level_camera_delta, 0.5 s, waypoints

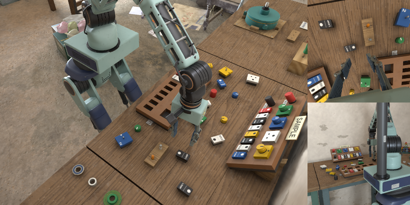R 116 702 487, 0 100 1, -86 -1 51, 60. Base. Camera 777, 1 74 68, 100 -2 0

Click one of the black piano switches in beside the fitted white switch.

R499512452499499499500 B500500500
